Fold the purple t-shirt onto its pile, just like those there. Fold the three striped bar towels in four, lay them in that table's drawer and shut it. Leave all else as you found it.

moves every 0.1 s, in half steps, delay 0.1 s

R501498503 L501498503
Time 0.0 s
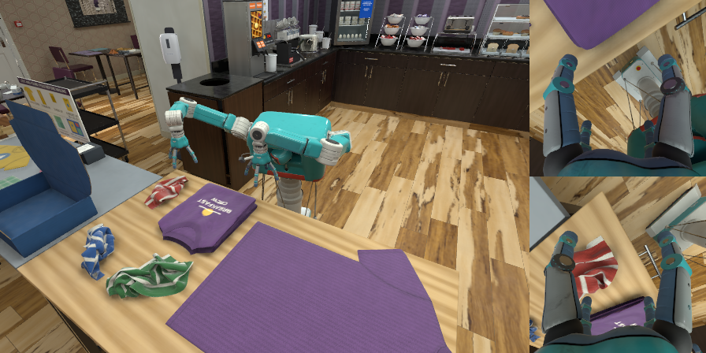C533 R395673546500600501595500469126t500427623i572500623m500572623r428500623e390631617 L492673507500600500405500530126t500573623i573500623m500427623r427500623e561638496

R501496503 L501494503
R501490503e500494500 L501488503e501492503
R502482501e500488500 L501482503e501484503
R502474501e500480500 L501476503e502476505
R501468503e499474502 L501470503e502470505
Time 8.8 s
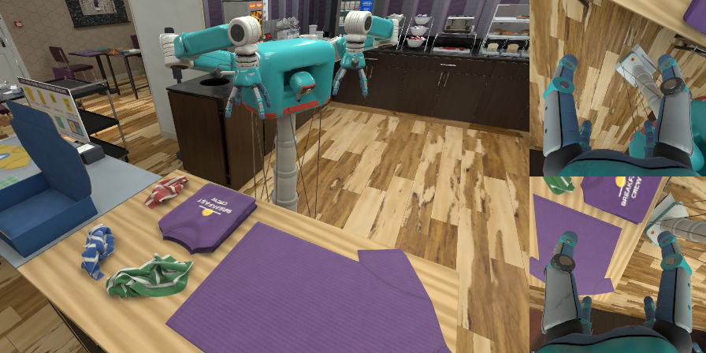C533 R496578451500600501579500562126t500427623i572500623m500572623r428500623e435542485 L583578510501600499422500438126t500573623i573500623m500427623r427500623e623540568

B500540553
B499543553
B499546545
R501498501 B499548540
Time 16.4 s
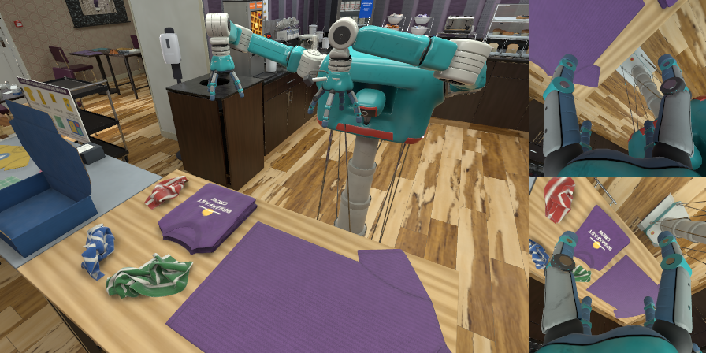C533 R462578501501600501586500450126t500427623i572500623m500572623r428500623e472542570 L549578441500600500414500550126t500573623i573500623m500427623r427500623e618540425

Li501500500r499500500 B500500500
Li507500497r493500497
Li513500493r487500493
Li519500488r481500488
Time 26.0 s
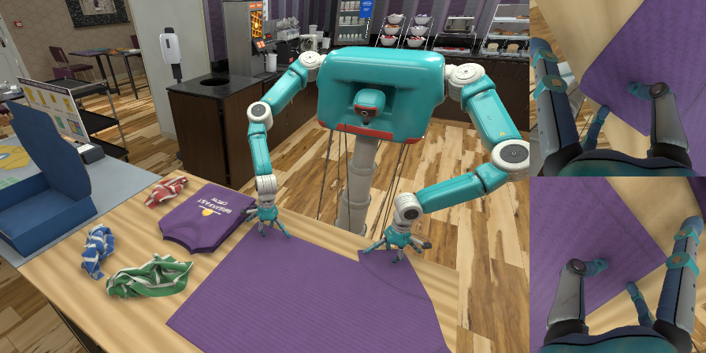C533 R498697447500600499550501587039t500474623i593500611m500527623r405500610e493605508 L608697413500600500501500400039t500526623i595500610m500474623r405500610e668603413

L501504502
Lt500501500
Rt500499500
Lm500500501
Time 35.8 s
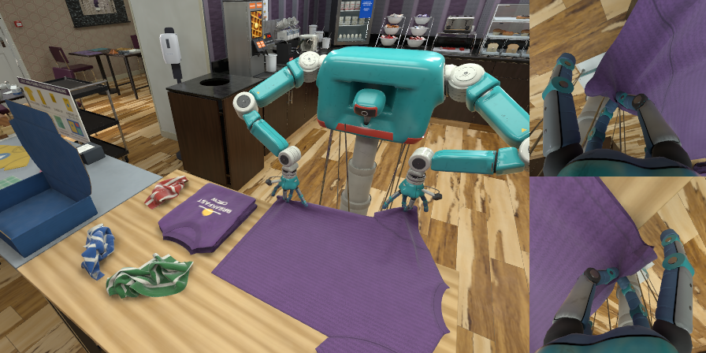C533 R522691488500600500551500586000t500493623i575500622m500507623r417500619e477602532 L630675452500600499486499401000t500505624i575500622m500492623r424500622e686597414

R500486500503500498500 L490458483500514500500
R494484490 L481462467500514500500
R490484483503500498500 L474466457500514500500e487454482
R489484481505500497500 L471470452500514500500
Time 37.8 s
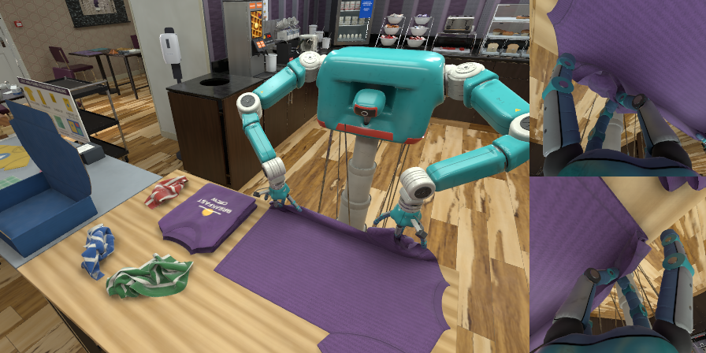C533 R513686472516595527548468582000t500493623i575500622m500507623r417500619e483599517 L602666404507599513432515429000t500505624i575500622m500492623r424500622e663582406

R495502491510500494500 L480526466506514499500
R496504493510500494500 L483528471504514500500
R499502494507500496500 L487522478504510500500
R498502497505500497500 L491516485503508501500
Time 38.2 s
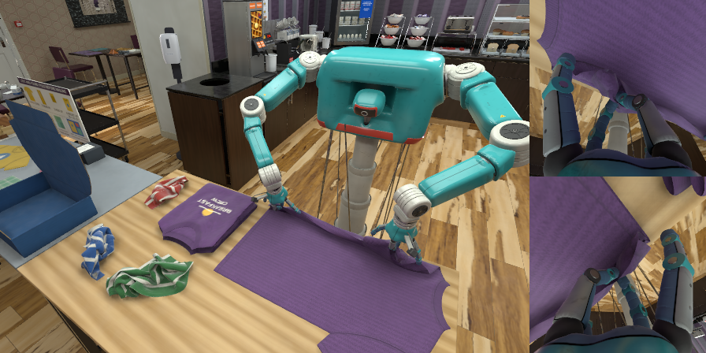C533 R512687470520592534547460579000t500493623i575500622m500507623r417500619e487601513 L598672397510598517425519436000t500505624i575500622m500492623r424500622e655588408

L496506493
R501498502
L501496502500500500500
hold
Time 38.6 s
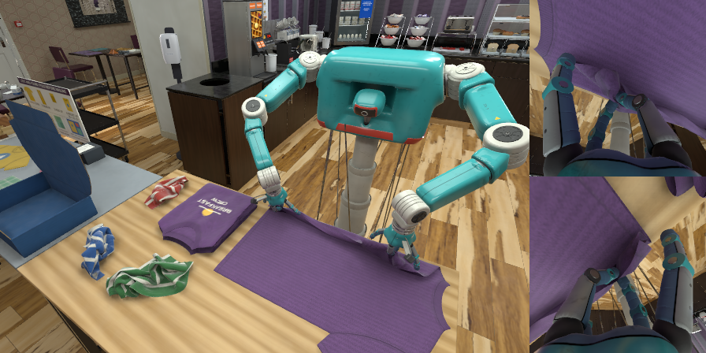C533 R512687470521591535546459579000t500493623i575500622m500507623r417500619e488602512 L598673396510598518424519438000t500505624i575500622m500492623r424500622e654589408

hold
hold
hold
hold
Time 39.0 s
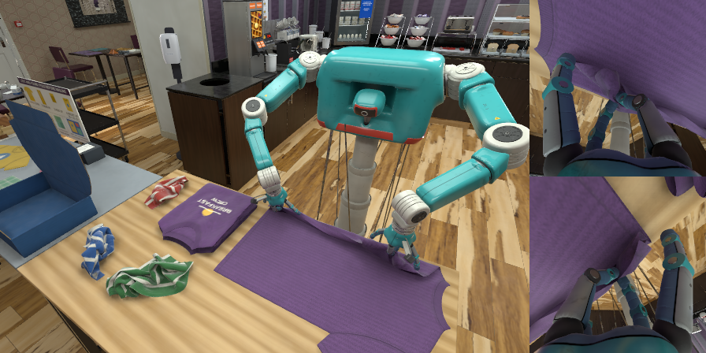C533 R512687470521591535547459579000t500493623i575500622m500507623r417500619e488602512 L598673396510598518424519438000t500505624i575500622m500492623r424500622e653589409

hold
hold
hold
L504498502
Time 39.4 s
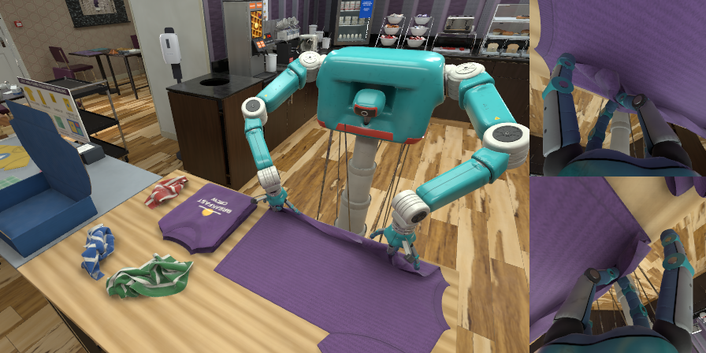C533 R512687470521591535547459579000t500493623i575500622m500507623r417500619e488602512 L598673396510598518424519438000t500505624i575500622m500492623r424500622e653589409

R502498503 L505498504 B502500499
R504498507 L504498507 B503500499
R505498509 L505498509 B504500498
R507496512 L510496513 B506500497
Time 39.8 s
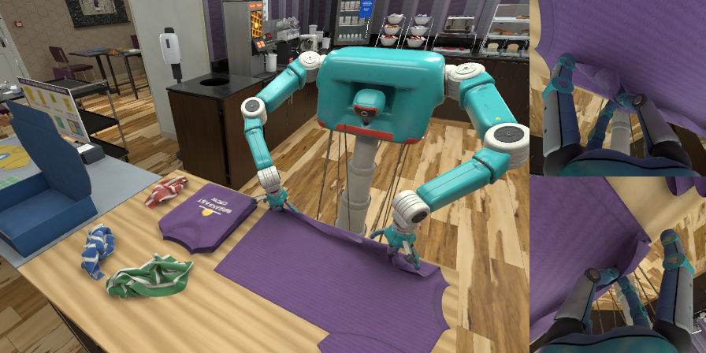C533 R512688470521591535547459579000t500493623i575500622m500507623r417500619e487602512 L598673396510598518424519438000t500505624i575500622m500492623r424500622e654589407

R510496513 L513496513 B508500496
R511498514500498500500 L512498516500498500500 B509500495
R512498516 L514498520 B510500495
R516498518 L520496521 B511499495
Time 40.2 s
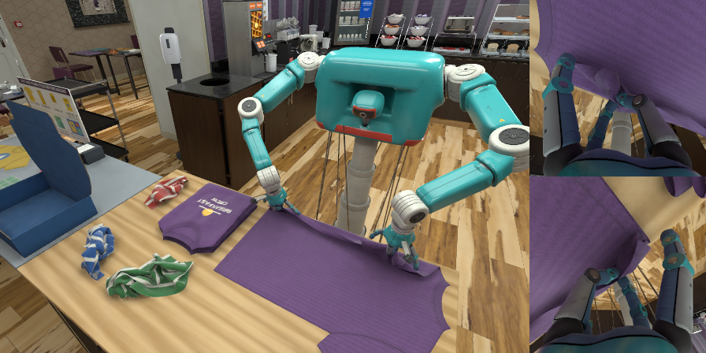C533 R512688471521591535547459578000t500493623i575500622m500507623r417500619e483601512 L597673396510598518424519438000t500505624i575500622m500492623r424500622e654588403

R518496517500498500500 L521496522500498500500 B512499495
R518496517 L524498523 B513499495
R518498517500498500500 L525498525502498499500 B514499496
R519498519500498500500 L526496526502498499500 B515498496
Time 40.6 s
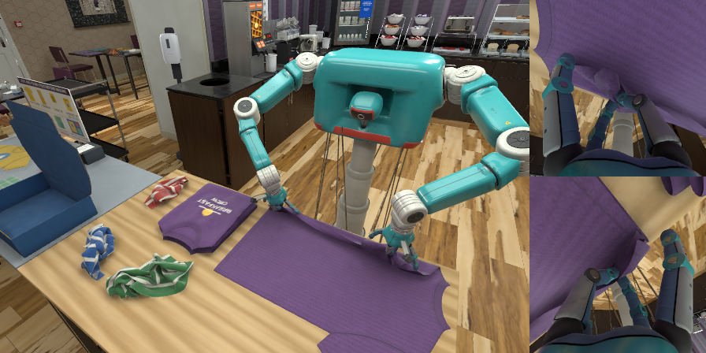C533 R512687471521591535547459578000t500493623i575500622m500507623r417500619e479601511 L597673396510598518424519439000t500505624i575500622m500492623r424500622e654587396

R522496519500498500500 L527496528500498500500 B516498496
R520498520500496500500 L528498529500496500500 B516498497
R520498520 L530498528 B516497497
R523496521500498500500 L531496530500498500500 B517497497
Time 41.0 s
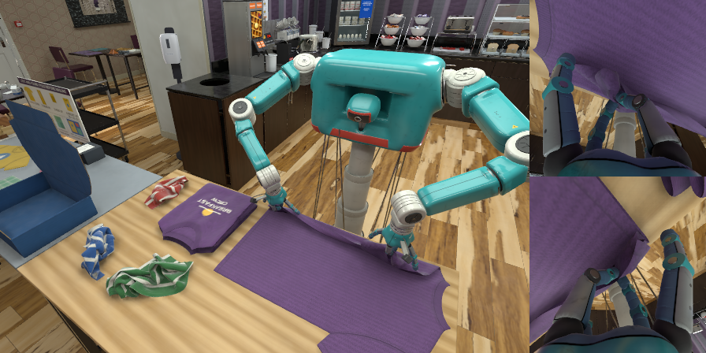C533 R511687471521591535547459578000t500493623i575500622m500507623r417500619e475602510 L596673396511598518423520439000t500505624i575500622m500492623r424500622e654586389

R523498520500498500500 L530496530500498500500 B517497498
R522498519500496500500 L529498529500496500500 B516496500
R522498519500496500500 L531498527500496500500 B516496500
R524498520500496500500 L531496530 B516496500
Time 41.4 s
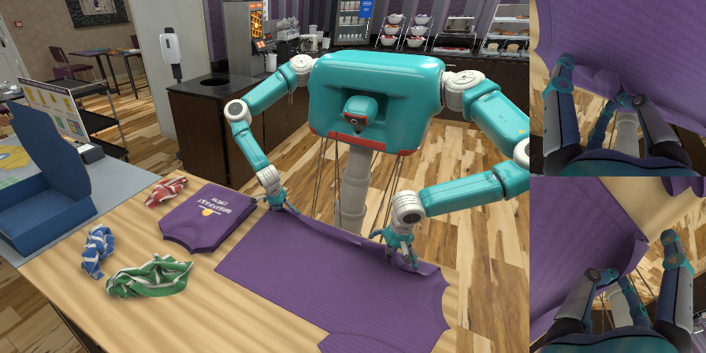C533 R512687471521591535547459578000t500493623i575500622m500507623r417500619e471602508 L596673396510598518423519439000t500505624i575500622m500492623r424500622e653585381

R521498519 L530496528500498500500 B516496501
R520496518500498500500 L527498525500496500500 B515496501
R517496517500498500500 L526498523 B514495502
R517496517500498500500 L525496524500498500500 B513495501
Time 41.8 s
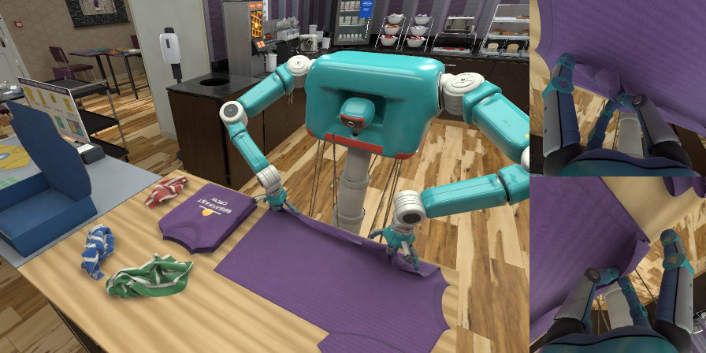C533 R512687471521591535547459578000t500493623i575500622m500507623r417500619e467603505 L597673396510598518424519438000t500505624i575500622m500492623r424500622e653585375

R516498515500498500500 L521496522 B512495502
R515498514e500498497 L519498519500498500500e510494500 B511495501
R512498513500498500500 L516498518 B510495500
R510496510 L513496515 B509495500
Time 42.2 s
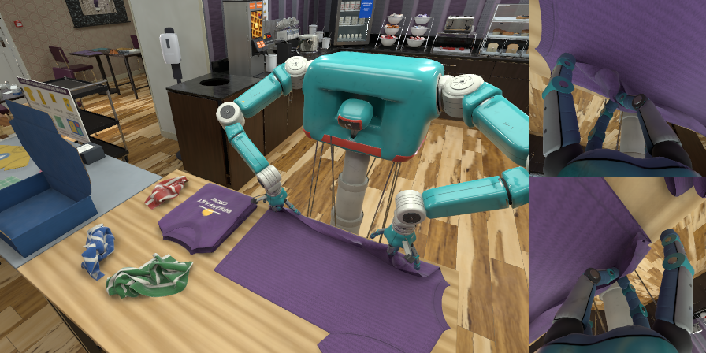C533 R512687470521591535547459578000t500493623i575500622m500507623r417500619e464602503 L597673396510598518424519438000t500505624i575500622m500492623r424500622e652584371

R510498510 L512498513 B508495500
R509498508 L510498510 B506495500
R506498508 L506498508 B505495500
L505496506
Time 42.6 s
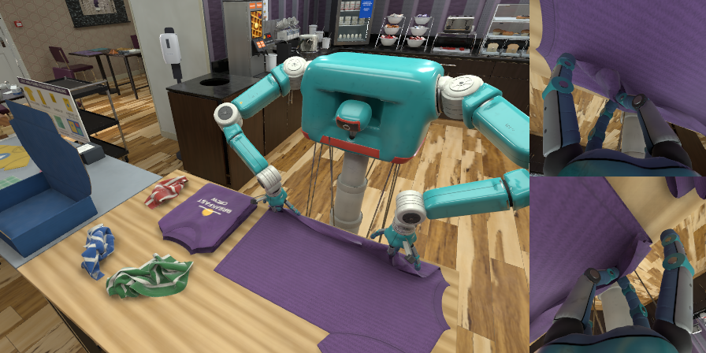C533 R512687470521591535546459579000t500493623i575500622m500507623r417500619e463603501 L598673396510598518424519438000t500505624i575500622m500492623r424500622e652584369

hold
R502496503
hold
L498498501
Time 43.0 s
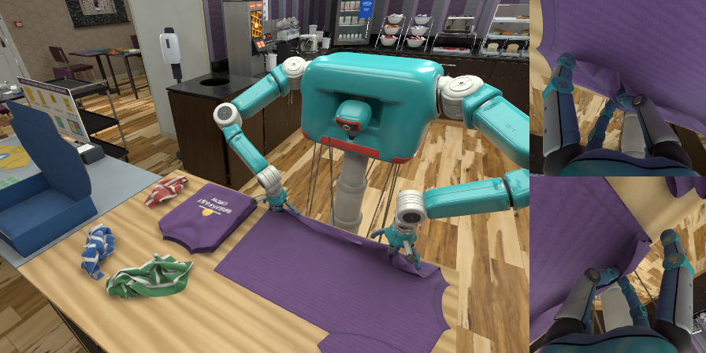C533 R512687470521591535546459579000t500493623i575500622m500507623r417500619e462603501 L598673396510598518424519438000t500505624i575500622m500492623r424500622e652584369

hold
hold
R501498502
hold
